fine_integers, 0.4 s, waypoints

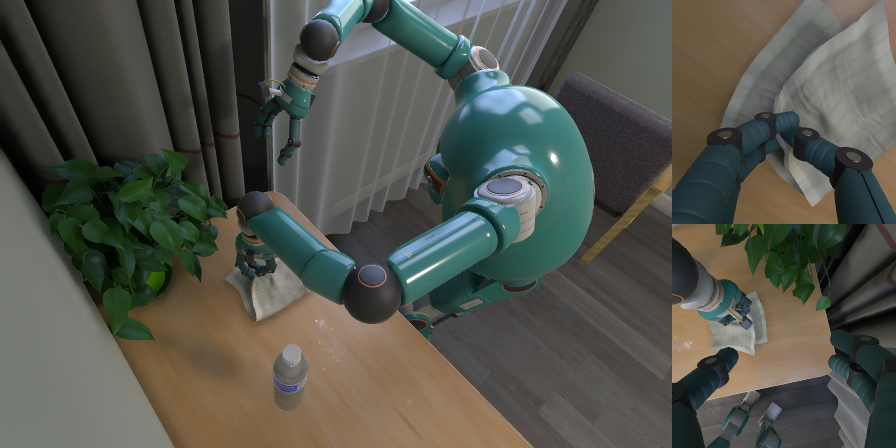R 549 89 304, 34 25 -91, 58 -81 0, 80, tips 0 -49 145, 12 48 147, -12 47 147. L 564 249 40, 4 -2 -100, -99 16 -5, 0, tips 0 5 145, 12 4 143, -12 -6 148. Camera 421 781 892, -3 -64 -77, -99 -8 11
54938,8944,30374,-27997,-8979,-6207,7962,0,-4917,14546,1151,4769,14664,-1151,4742,14650,56405,24863,3998,-20256,23766,-738,0,0,513,14466,1152,440,14254,-1152,-610,14811

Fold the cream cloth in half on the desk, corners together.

54954,8935,30351,-27997,-8978,-6206,7971,0,-4859,14509,1152,4832,14653,-1152,4804,14663,57052,24759,4060,-20143,23070,-1441,0,0,-1740,13044,1152,1358,13696,-1151,1768,13532
